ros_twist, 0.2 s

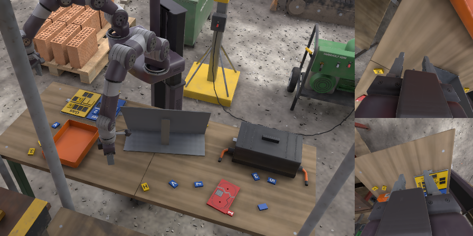R 540 -210 194, -1 0 -100, -85 -53 1, 50. L 448 390 79, 0 -1 -100, -42 -91 1, 50. Base. Camera 832 1311 1270, -46 -56 -69, -80 60 5

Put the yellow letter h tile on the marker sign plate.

right_twist: {linear: {x: 0.000, y: 0.000, z: 0.000}, angular: {x: 0.00, y: 0.00, z: 0.00}}
right_gripper: {position: 0.050}
left_twist: {linear: {x: -0.091, y: 0.268, z: -0.029}, angular: {x: -0.01, y: -0.01, z: 0.29}}
left_gripper: {position: 0.050}
cmd_vel: {linear: {x: 0.000, y: 0.000}, angular: {z: 0.00}}
